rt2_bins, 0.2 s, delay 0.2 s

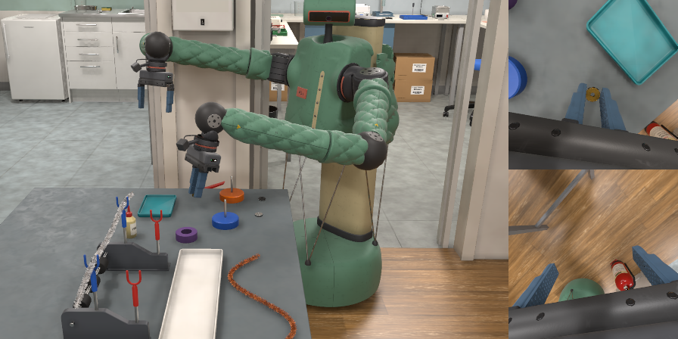R 838 -92 168, 15 6 -99, 31 -95 -2, 110. L 1004 362 44, 26 -4 -97, -14 -99 0, 21. Camera 1858 1545 654, -63 -69 -35, -74 67 1

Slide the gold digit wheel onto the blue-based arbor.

0 128 128 128 128 128 128 0 128 130 151 128 128 128 254
